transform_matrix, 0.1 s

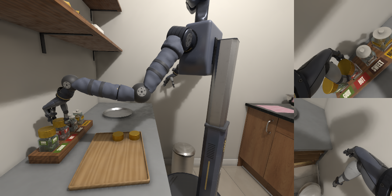R 442 -360 221, 0 0 -100, 100 0 0, 96, tips 15 -12 123, 21 106 124, 4 106 125, -13 107 122, -28 104 102. L 472 662 130, 0 0 -100, -89 -47 0, 51, tips 17 -10 125, 24 -77 125, 6 -76 125, -10 -43 56, -22 -42 51. Base. Camera -249 866 395, 61 -76 -22, -78 -63 2
right matrix: -0.002 1.000 0.000 0.442 1.000 0.002 0.004 -0.360 0.004 0.000 -1.000 0.221; gripper: 0.096; thumb: 0.015 -0.012 0.123; index: 0.021 0.106 0.124; middle: 0.004 0.106 0.125; ring: -0.013 0.107 0.122; little: -0.028 0.104 0.102
left matrix: 0.465 -0.885 -0.004 0.472 -0.885 -0.465 0.003 0.662 -0.005 0.002 -1.000 0.130; gripper: 0.051; thumb: 0.017 -0.010 0.125; index: 0.024 -0.077 0.125; middle: 0.006 -0.076 0.125; ring: -0.010 -0.043 0.056; little: -0.022 -0.042 0.051
base: 0.000 0.000 0.000

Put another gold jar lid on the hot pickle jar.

right matrix: -0.001 1.000 0.000 0.442 1.000 0.001 0.004 -0.360 0.004 0.000 -1.000 0.221
left matrix: 0.030 -1.000 0.003 0.472 -1.000 -0.030 -0.002 0.660 0.002 -0.003 -1.000 0.129; gripper: 0.037; thumb: 0.018 -0.037 0.121; index: 0.023 -0.064 0.123; middle: 0.005 -0.063 0.122; ring: -0.010 -0.042 0.056; little: -0.021 -0.042 0.051
